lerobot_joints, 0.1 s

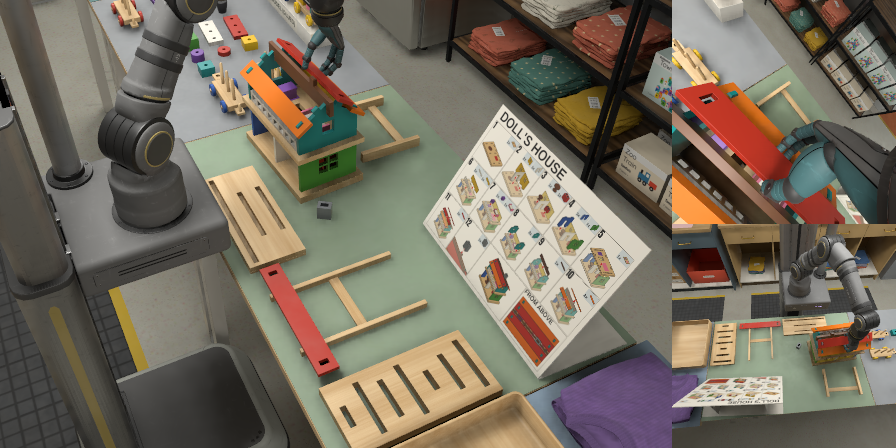R joints -30 30 -15 79 8 69 10, 477 165 231, -57 -3 -82, 82 6 -57, 36, tips 13 14 104, 20 63 105, 6 63 105. Torso joints 579. Base. Camera -88 -1075 1103, 32 64 -70, 90 -44 0
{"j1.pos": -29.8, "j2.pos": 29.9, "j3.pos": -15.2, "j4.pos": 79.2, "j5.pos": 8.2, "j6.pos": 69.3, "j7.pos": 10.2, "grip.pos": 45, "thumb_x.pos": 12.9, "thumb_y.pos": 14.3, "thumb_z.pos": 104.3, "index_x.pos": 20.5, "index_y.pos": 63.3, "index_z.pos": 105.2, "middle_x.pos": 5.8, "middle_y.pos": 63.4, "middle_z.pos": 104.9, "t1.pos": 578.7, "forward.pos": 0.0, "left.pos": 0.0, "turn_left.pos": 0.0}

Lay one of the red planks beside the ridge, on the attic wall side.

{"j1.pos": -29.8, "j2.pos": 29.8, "j3.pos": -15.2, "j4.pos": 79.6, "j5.pos": 8.2, "j6.pos": 69.0, "j7.pos": 10.2, "grip.pos": 27, "thumb_x.pos": 13.8, "thumb_y.pos": 25.7, "thumb_z.pos": 102.4, "index_x.pos": 19.5, "index_y.pos": 57.2, "index_z.pos": 104.4, "middle_x.pos": 5.5, "middle_y.pos": 57.6, "middle_z.pos": 103.3, "t1.pos": 578.7, "forward.pos": 0.0, "left.pos": 0.1, "turn_left.pos": 0.0}
